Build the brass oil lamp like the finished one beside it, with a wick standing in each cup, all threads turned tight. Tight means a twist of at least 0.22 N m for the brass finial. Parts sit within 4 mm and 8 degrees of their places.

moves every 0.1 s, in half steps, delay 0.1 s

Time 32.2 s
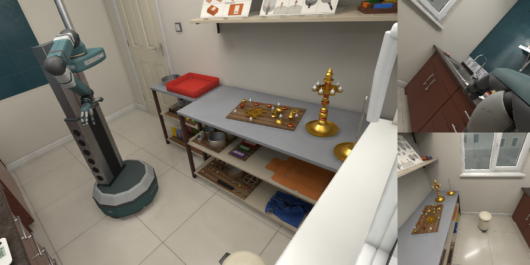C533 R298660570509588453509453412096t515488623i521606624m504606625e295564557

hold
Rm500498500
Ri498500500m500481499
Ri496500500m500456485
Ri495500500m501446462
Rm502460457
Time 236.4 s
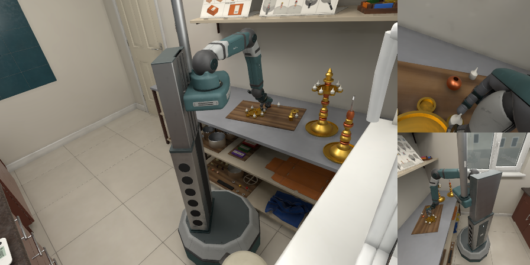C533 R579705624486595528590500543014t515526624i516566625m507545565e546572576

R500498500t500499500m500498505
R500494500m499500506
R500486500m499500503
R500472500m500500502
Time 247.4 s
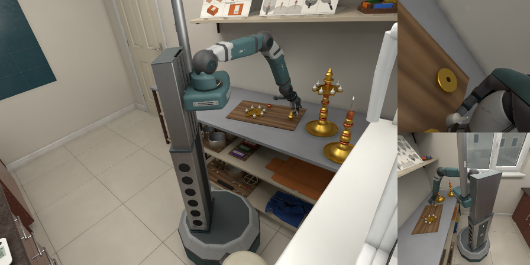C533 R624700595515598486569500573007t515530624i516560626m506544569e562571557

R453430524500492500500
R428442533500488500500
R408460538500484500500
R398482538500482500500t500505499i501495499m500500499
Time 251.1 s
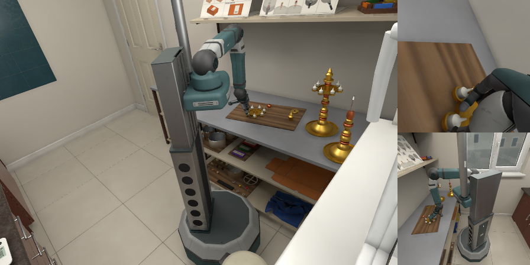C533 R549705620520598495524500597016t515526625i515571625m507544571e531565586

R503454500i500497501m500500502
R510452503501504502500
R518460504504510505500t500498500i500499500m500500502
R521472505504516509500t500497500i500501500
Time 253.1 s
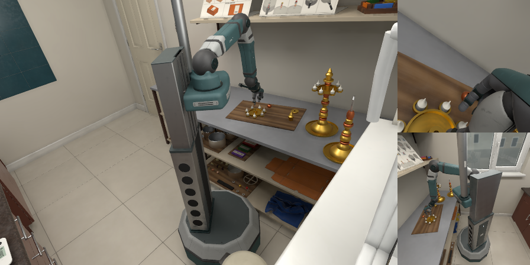C533 R566690625490599512575500566019t515523625i515570626m507544574e539553578

R490522500500498500500
R488540501
R488554501500498500500
R490554500
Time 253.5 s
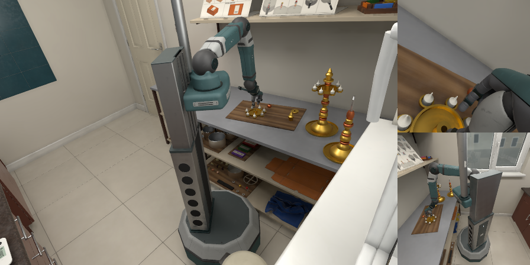C533 R564698625489599511574500567019t515523625i515570626m507544574e539561580

R494548499
R498538501
R500528500t500506500i500493500
R500514500
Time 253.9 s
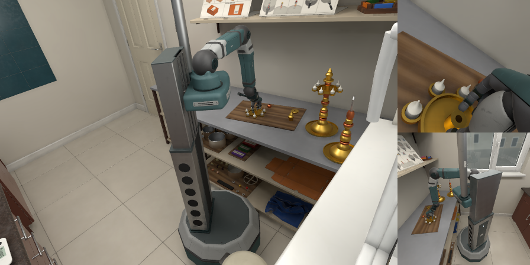C533 R563706625489599511574500567017t515524625i515569626m507544574e539569581

R500506500t500506500i500493500
Rt500501499
Rt501506498i501493498m500500499
Rt501512497i502488496m500500497
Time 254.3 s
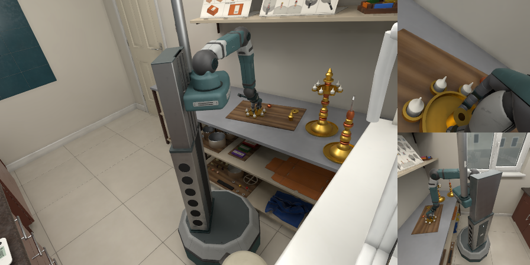C533 R564707625489599512574500567012t515527624i515563626m507544574e539570582

Rt501516496i502485495
R499498498m500500497
R499492498i503485495m500500497
R500484500m500500497
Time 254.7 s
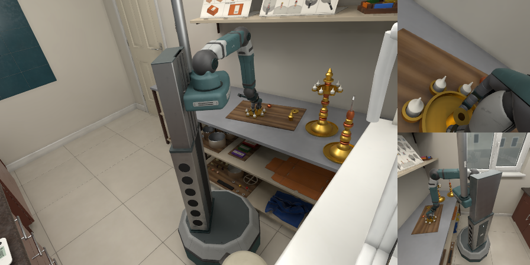C533 R563707625489599511574500567010t515528624i515563626m507544570e539569581

R500464500m500500497
R502444496
R509422481500504500500t503515496i501486495m500500497
R517412465500508500500
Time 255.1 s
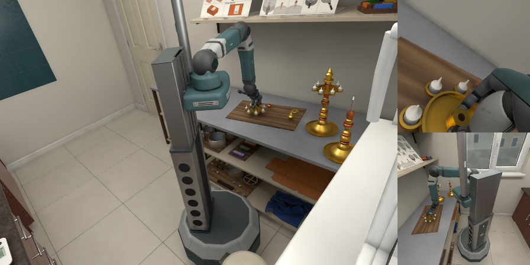C533 R564696624490599512575500566010t514528624i516562625m507544567e539559580

R526418444500512500500m500500497
R534430428500516500500
R540436419500518500500m500501498
R541436418500518500500
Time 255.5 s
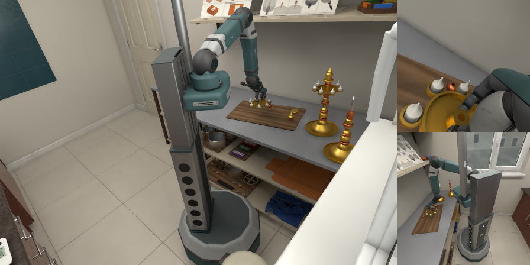C533 R571680610491599513582500558011t514528624i515562625m507545564e542543570

R540438416498520501500
R542440415498520501500
R542440415500520500500
R542438415500522500500
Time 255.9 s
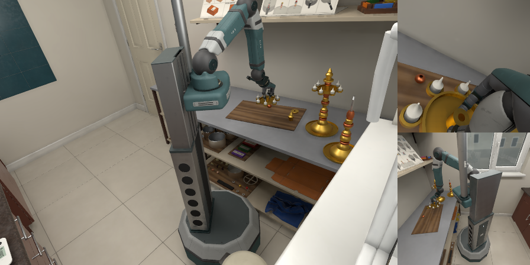C533 R580668592493599514589500545011t514528624i515562625m507545563e545530557

R542438415500522500500
R542438415500522500500
R542438415498522501500
R542438415498522501500
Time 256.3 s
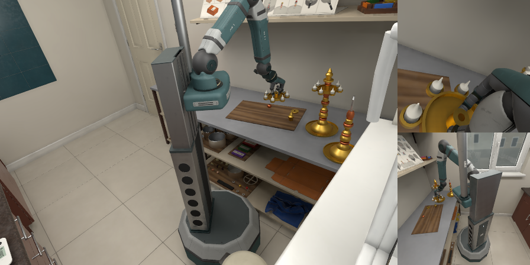C533 R589655575495599515596500529011t514528624i515562625m507545563e544518543

R542438415499522498500
R542438415499522498500
R544438415500522500500
R547440416498522501500
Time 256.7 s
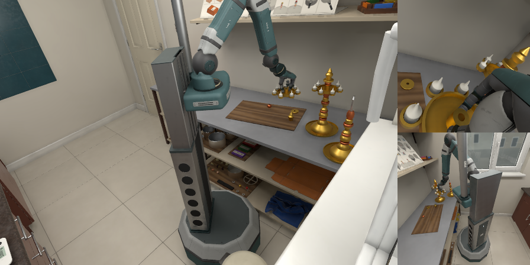C533 R598642558498599516599500513011t514528624i515562625m507545563e538509530

R554446418498522501500
R563450421500520500500t504516496m500500499
R573454424499518498500
R578460430499518498500
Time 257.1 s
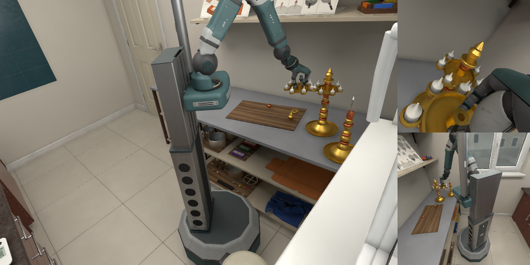C533 R611631542500599516600500498011t516528624i515562625m507545563e536505521

R584466436500516500500
R591472441500514500500
R595478447499512498500
R596482452499510498500
